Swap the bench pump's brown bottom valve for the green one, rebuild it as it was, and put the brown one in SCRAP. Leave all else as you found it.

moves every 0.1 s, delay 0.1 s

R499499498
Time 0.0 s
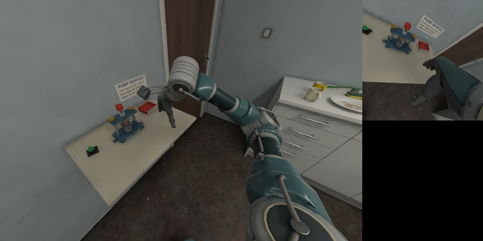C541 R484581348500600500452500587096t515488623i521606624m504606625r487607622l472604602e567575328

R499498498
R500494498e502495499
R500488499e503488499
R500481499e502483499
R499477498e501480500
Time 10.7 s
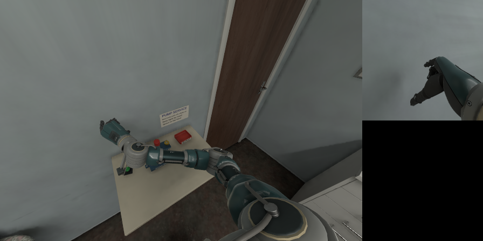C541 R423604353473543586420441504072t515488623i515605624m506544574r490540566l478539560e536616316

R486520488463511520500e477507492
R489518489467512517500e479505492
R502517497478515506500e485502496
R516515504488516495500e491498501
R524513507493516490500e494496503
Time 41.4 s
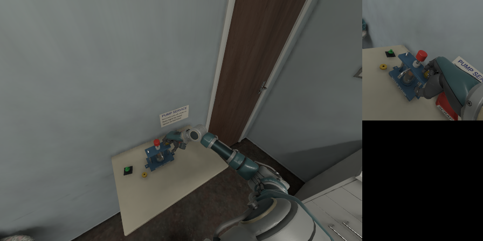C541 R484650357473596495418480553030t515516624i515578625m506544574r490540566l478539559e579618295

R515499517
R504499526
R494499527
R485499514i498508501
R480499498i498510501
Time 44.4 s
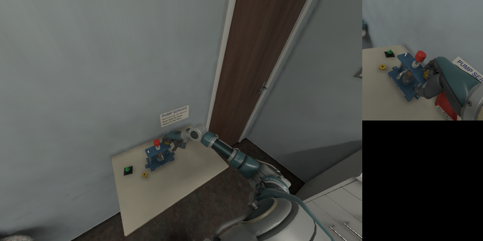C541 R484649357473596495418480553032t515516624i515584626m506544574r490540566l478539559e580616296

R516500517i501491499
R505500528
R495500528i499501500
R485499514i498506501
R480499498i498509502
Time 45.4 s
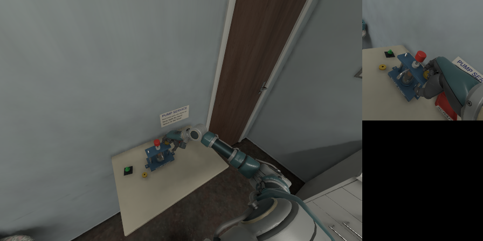C541 R483649358473596495418480553033t515516624i514585626m506544574r490540566l478539559e578617297

R516500517i501493500
R505500528
R496500529i499502500
R493500517i498507500
R494499505i498509500
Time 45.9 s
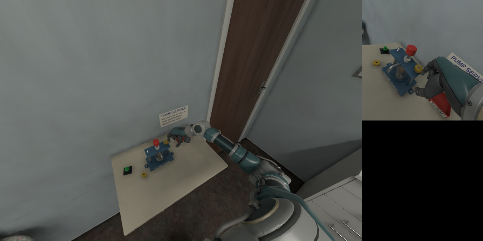C541 R486649367473596494418480553027t515516624i516573625m506544574r490540566l478539559e577615299

Ri499503500
R501498497501500500500
hold
hold
hold
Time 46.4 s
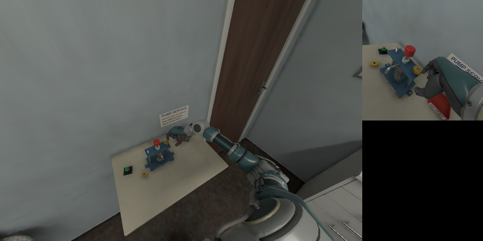C541 R486648368473596495418479553029t515516624i515578625m506544574r490540566l478539559e576615300

hold
R491499495
R485499490
R485499480
R490499471i501498500
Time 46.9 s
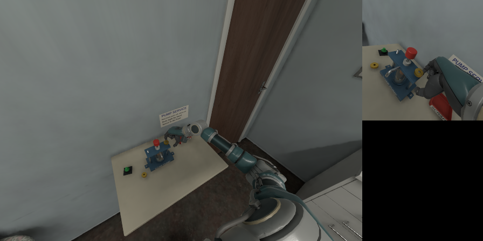C541 R483648366473596495418479553030t515516624i513580625m506544574r490540566l478539559e575616300

R502499469i503494500
R514499478i503489500
R520500499i502489500
R516500517i500496500
R504500527i499501500
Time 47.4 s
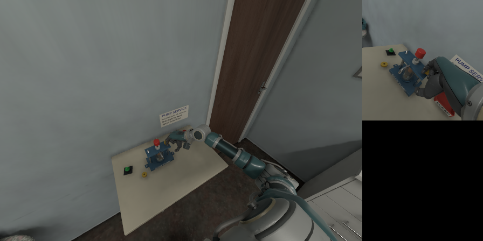C541 R487648360473596495418479553028t515516624i516575625m506544574r490540566l478539559e581615296

R493499525
R485499512i498508501
R481499499i499509501
R485499493499501498500i499506500
R490498494498502496500i500504500
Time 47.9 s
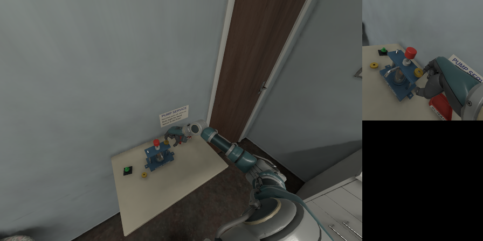C541 R483649367473596495418480553030t515516624i514578626m506544574r490540566l478539559e575615300

R492497496497504493500
R491497499497506491500i501498500
R490497501496507491500i501497500
R491497501496507491500
R493498499497505493500i500498500
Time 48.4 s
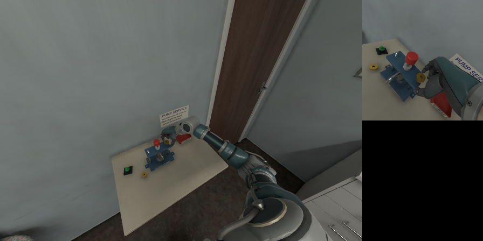C541 R479648367485599491422494562030t515516624i515579626m506544574r490540566l478539559e569615305

R496498498499503495500
R498498498
hold
R499500498500500500500
hold
hold
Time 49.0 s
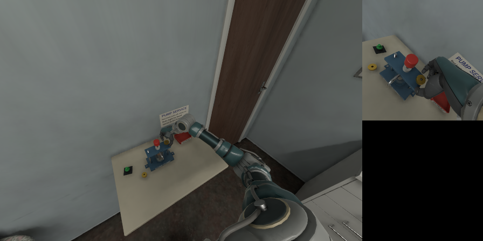C541 R478647367491599490424500565030t515516624i515578626m506544574r490540566l478539559e565615308

hold
Rt500505500i500495500
hold
Ri500495500
Rt500504500i500494500
Rt500504500
Rt500504500i500494500
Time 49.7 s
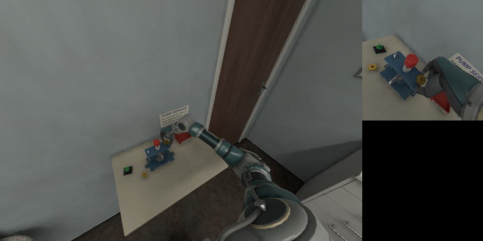C541 R478647367491599490424500565022t515521624i515572626m506544574r490540566l478539559e565615308

Rt500504500i500494500
Rt500504500i500494500
Rt500504500i500496500
Rt500505500i500499499
Rt500504499i501493498
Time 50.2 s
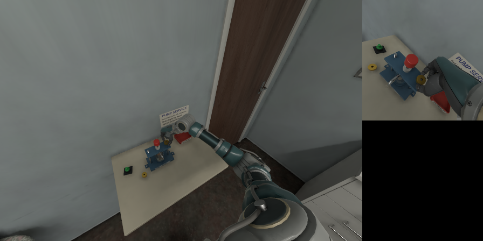C541 R478647367491599490424500565013t515527625i515567626m506544574r490540566l478539559e565615308

Rt501510497i502486496m500500497r500500498l501501498
Rt501516495i502480494r500500497
Rt501516495m500500497l501501497
R500498498i503482494m500500497r500500497
R500497498m500500497r500500497l501500498
R500496499m500500497l500500498
R500495498m500500497r500500497l500500498
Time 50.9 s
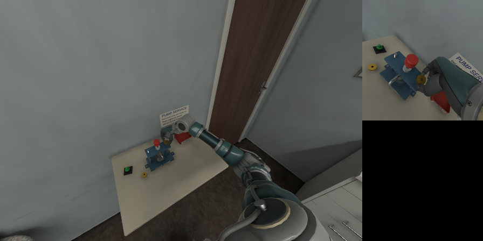C541 R478647367491599490424500565012t515528624i516565625m506544570r490540562l479540556e565615308

R500495498
R500494498m500500497r500501497l500501498
R500490498
R500485498m500500497r500501498l500501498
R505483501
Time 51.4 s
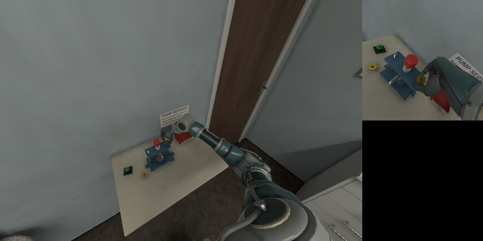C541 R478646366492599489424501565012t515528624i516565626m506544566r490541558l478540553e566615308

R514490504m500501498r500501499l500501498
R524505509t500505499i500495499l500501499
R531516512t499491503i498510504m500499511r500499509l501498508
R523515508t499495503i498507504
Rt500497503i499505504
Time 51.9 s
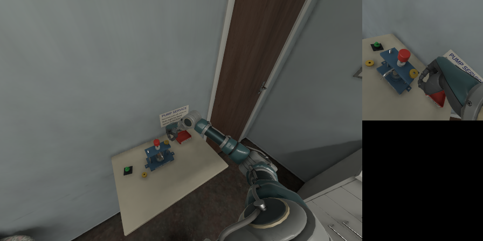C541 R488646371491599489424500565000t515537622i517554623m506543568r490540561l479540555e572612307

Rt500502501i500499501
Rt500504500i500495500
Rt500505500i501494499
Rt500504500
R500498498500501500500t500496500i499506500
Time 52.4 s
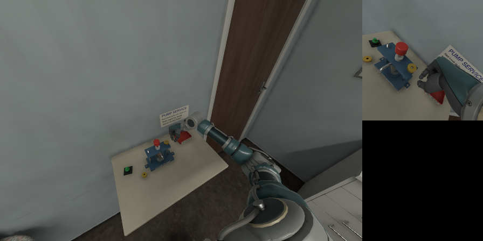C541 R489647371491599489424500565000t515537624i516554626m506543574r490540566l479539560e572612307

R499495498500503500500t500489500i498513500
R497492497500506500500t500484500i498518500
R494490496500510500500t500483500i499517500
R492491495500514500500i500512500
R491492495499517500500
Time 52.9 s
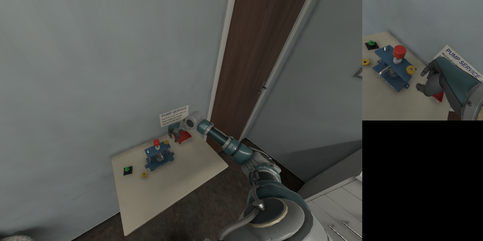C541 R488644371490599490430500571017t515525624i515569625m506544575r490540566l479539560e572612307

R490493494499518500500
R488493494500517500500
R487495494500517500500
R487496494500518500500
R488498494500518500500
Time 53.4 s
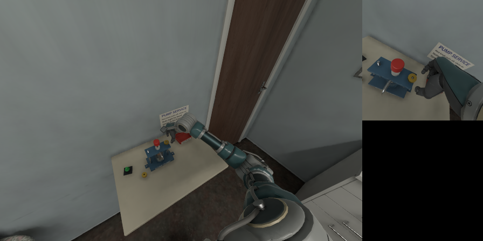C541 R483641369488599494455500590026t515518624i515575625m506544575r490540566l479539560e566616306

R489499494500516500500
R490501494499514500500
R493503495499510500500
R497504497500506500500
hold
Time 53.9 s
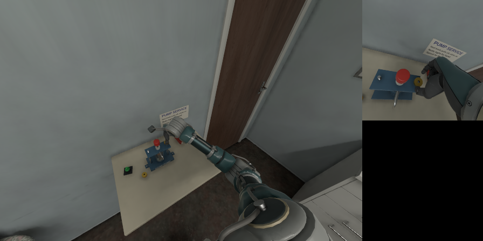C541 R477641367486599497481500598026t515518624i515575625m506544575r490540566l479539560e557621306

R500501498
hold
hold
hold
R500505499t500501500
R500510499t500506500i500495500m500500499
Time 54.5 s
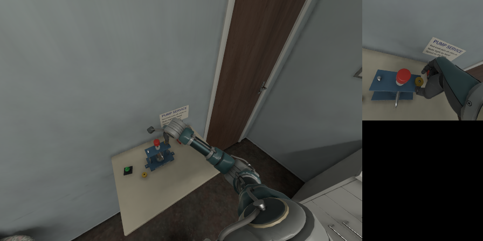C541 R477642367486599498483500599026t515518624i515575625m506544575r490540566l479539560e557622305

R501513498t500502500i500498500
R501511498t500505499i500495499
R501506498t500499500i500501500
R500502498m500500501
hold
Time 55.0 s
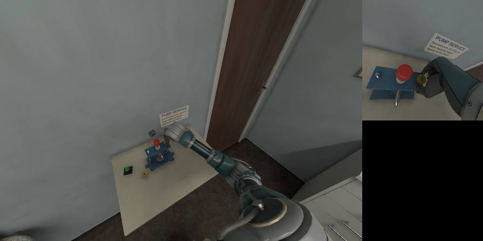C541 R478647367486599498483500599021t515522624i515572625m506543574r490540566l479539560e558623303

hold
Rt500504500i500496500
hold
Rt500504500i500495500
Rt500504500i500496500
Ri500496500
Rt500503500i500495500
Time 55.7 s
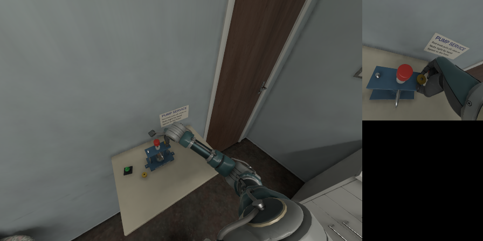C541 R478647367486599498483500599016t515525624i516569625m506543574r490540566l479539560e558623303

Rt500504500i499500500
Rt500502499i500497499
Rt500508498i501491497m500500498r500500498l500500499
Rt501513496i502484495m500500497r500500497l500500497
R500499499500493500500t501516496i502482495l501500497
R499498499501481500500m500500497r500500497
R500498499501472500500i503484496m500500497r500500497l501501497
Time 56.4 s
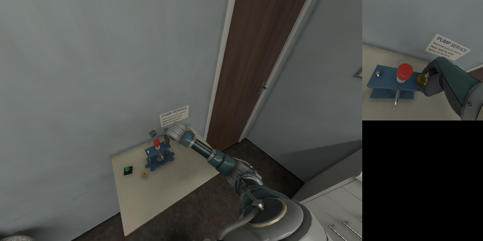C541 R478647367486599496476500597011t515528624i515566625m506544572r490540563l479539557e559623303

R500498499501469500500m500500497
R500497499501468500500i503484495m500500497r500500497
R499497499501468500500m500500497r500500497l500500498
R499496499501475500500
R499496499501487501500m500500497r500501497l500500498
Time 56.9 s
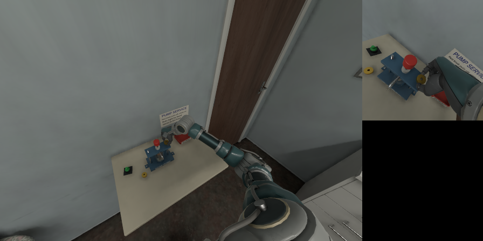C541 R478647367491599489426501568011t515529624i516566625m506544567r491540559l479540553e566614308

R499495498
R500494498m500500497l500501499
hold
Rm500501498r499501499l500501499
hold
hold
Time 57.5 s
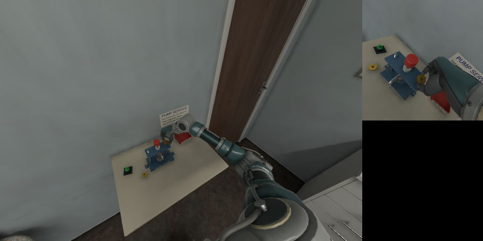C541 R478647366491599489424500565012t515529624i516566625m507544563r490542556l479541551e567613308

R499496499t501508498i501492498
R499497499t500501500i500501500m500499501r501500500
R499498498t500499500
R500500498t500499500i500502500
R501502496501498501500t500498500i500502500l500500501
R502503493502497503500t500498500i500503500
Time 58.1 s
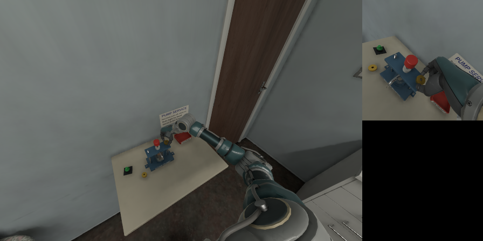C541 R478646367490599490424499565015t515526625i515568625m507544564r491542556l479541551e567613309

R505503489503495506500t500491500i500509500m500500504r499499502l500498502
R507504486503494509500t500491500i500510500m500500506r499499506l501497503
R508504485504493510500i500509500m500500506r499499505l500499505
R506503486504494509500m500500506l500500504
R504502490503496506500m500500505r500500502
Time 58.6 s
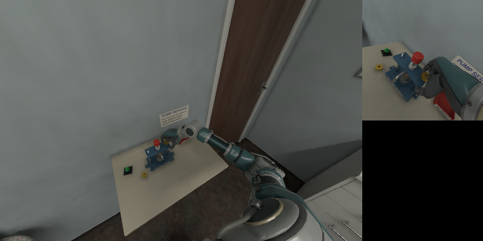C541 R480648361478597494419485556030t515517625i515582626m507543570r490541561l479539555e574614303

R502501493502497504500i500499499r500500502l500500502
Ri500497499r500500502
Ri500496500r500500502l501500502
R500499498500500501500r500500502
Ri500497501r500500502
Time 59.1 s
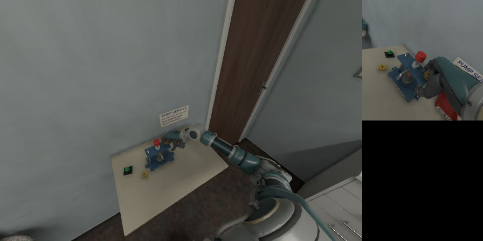C541 R481649360473596495418479553031t515516625i515581625m507543574r490541564l478539558e578614300

R500499498500500500500l500500501
Ri499497500
R501500498
R508500493
R516499491
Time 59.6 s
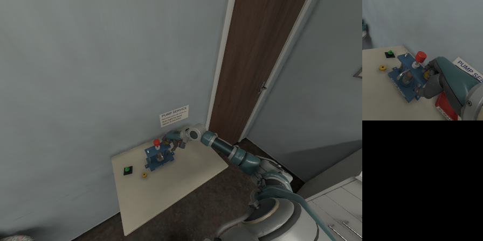C541 R481649359472596495418479553030t515516625i515578626m507543574r490541566l478539560e579614299

R519499501i500498499
R516499516
R505500526
R494500526i500503501
R484500512i500506501
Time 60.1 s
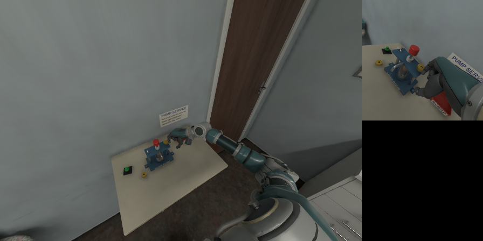C541 R487649365472596495418479553027t515516625i515574624m507543574r490541566l478539560e581611300

R481498497
R486498480i500501500
R493499470
R505500471i501494500
R516499481i500492500
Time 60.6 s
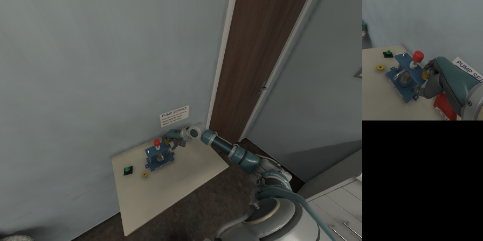C541 R482649360472596495417479553031t515517625i515582626m507543574r490541566l478539560e579613300

R519500501i500495500
R514501517i500498500
R503500526i500501500
R493499524
R485499511i499507501
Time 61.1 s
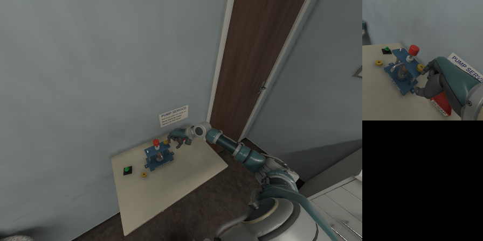C541 R487649365472596495418479553027t515516625i515573625m507543574r490541566l478539560e581611300

R482499496i500505500
R486498480
R491498472
R495499479499501498500i501495500
R497499494498502496500i500492500
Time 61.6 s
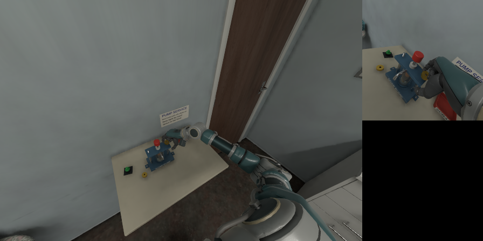C541 R481648360473596495418479553032t515517625i515583625m507543574r490541566l478539560e579613300

R495498507497504493500i500494500
R493498512496506491500
R493497513496508490500
R494497511497507491500
R495497507498505493500i499498500
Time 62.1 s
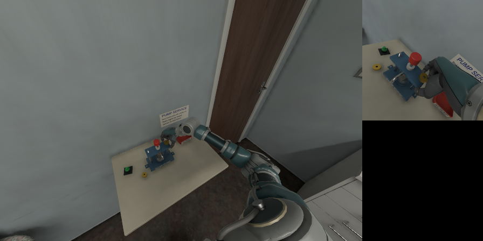C541 R479648365487599491422495562028t515516625i515576625m507543574r490541566l478539560e570613307

R496498504498503495500i500501500
hold
R499499499500501499500
hold
hold
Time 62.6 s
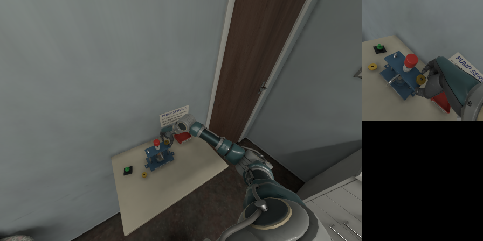C541 R478647367491599489424500565029t515516625i515577625m507543574r490541566l478539560e567613309

hold
Rt500503500i500497500
Rt500505500i500495500
Rt500505500
Rt500505500i500495500
Rt500505500i500495500
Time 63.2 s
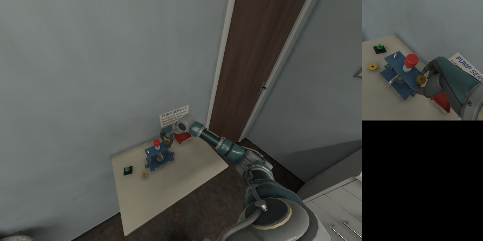C541 R478647367491599489424500565022t515521625i515572625m507543574r490541566l478539560e567613309

Rt500505500i500495500
Rt500505500i500495500
Rt500505500i500495500
Rt500505500i500499500
Rt500503499i500496499
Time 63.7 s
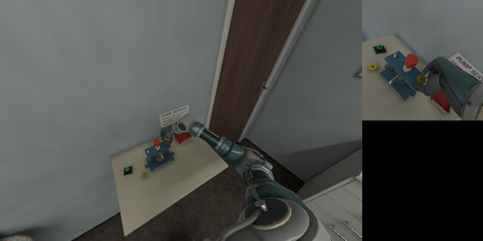C541 R478647367491599489424500565013t515527625i515567626m507543574r490541566l478539560e567613309

Rt501509497i501490497m500500499r500500499l501500498
Rt501515495i502483495m500500497r500500497
Rt501517495i502482494l501500497
R500498499m500500497r500500497
R500496499i503483495m500500497r500500497l501500497
Rm500500497
R500495498m500500497r500500497l500500498
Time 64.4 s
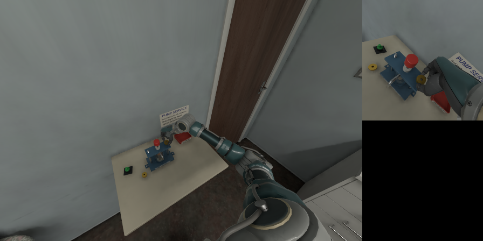C541 R478647367491599489424500565011t515528624i515566625m507544569r490540561l479539556e567613309

R500494498m500500497r500500497l500500498
R500493498
R500492498m500500497r500501497l500501498
R502489500
R509491502
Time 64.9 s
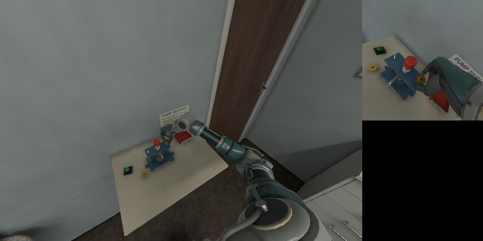C541 R478643367491599489424500565011t515528624i516566625m507544565r490541557l479540552e567611310

R517498505t502517495m500501498r499501499l500501499
R526512508
R531524510
R531533510r500502499l500501499
R528539508
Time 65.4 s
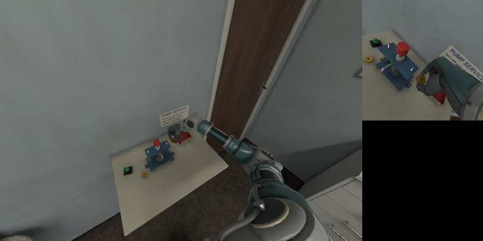C541 R490649371491599489424500565012t515528624i516566625m507545563r490542556l478541551e573610308

R523545505
R518547503
R512546500
R507541500501501500500
R502530499
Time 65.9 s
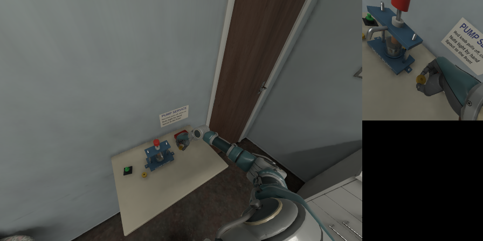C541 R500673373491599489424500565012t515528624i516566625m507545563r490543556l478542551e575614302

R500520498
R500511498
R500506499
R500502499
hold
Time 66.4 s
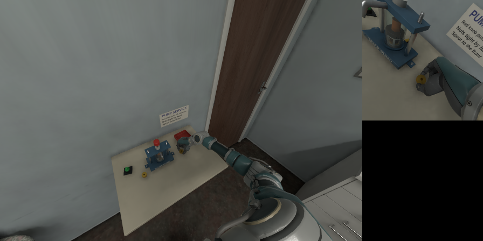C541 R500681374490599489424500565012t515529624i515566625m507545563r490543556l478542551e573617300

hold
Rt501508498i501491498
R499499498t500499500i500499500
Ri500501500
R500497499t500499500i500502500
R500490499t500499500i500502500
R500482499499501502500t500497500i500502500
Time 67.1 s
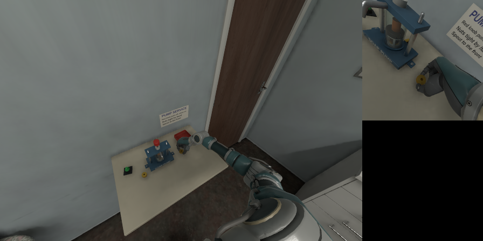C541 R500681374490599489424500565015t515527624i515568626m507545563r490543556l478542551e573617300

R500483498495503507500t500491500i500508500m500499504r500498504l500499503
R500488498492505512500m500498507r500499503
R499491499490506514500m500499509r500498507l501498506
R499492499489506515500r500500504l501499504
R497493497489506516500m499501504r500500504l500500503
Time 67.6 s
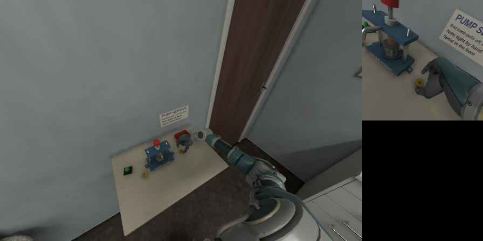C541 R500674373476595481429496570026t515518624i515576626m507543569r490542559l478541554e575617300

R497494497490506516500m499500503r500500502l500500502
R498493497490506516500r500500502
R499493498489507516500m500500501
R499493498489507515500r500500502l501500501
R498493497489506515500r500499501
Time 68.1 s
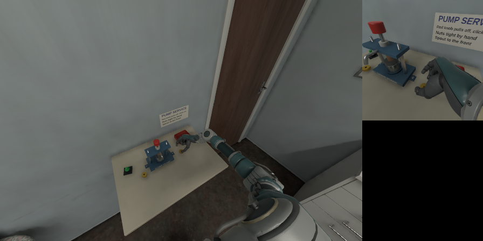C541 R497669372444576467441491580027t515517624i515576626m506543574r490542564l478540558e572622296

R498493496489506516500r500499501
R497494496489506516500r500499501l500499501
R495495496490507515500
R494496496490506515500
R494498495489506516500
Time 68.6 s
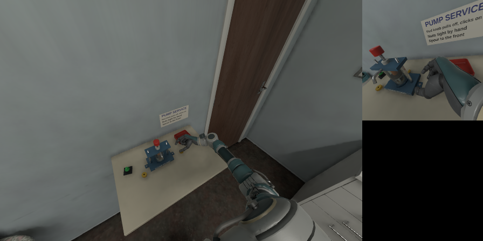C541 R495665371424554463452492587028t515517624i515576626m506543574r490540566l479539559e568626292

R493498495489506516500e488510493
R492499495489507515500e488510492
R492500495490506514500e487510492
R493501495492505512500e487508493
R494501495495503509500
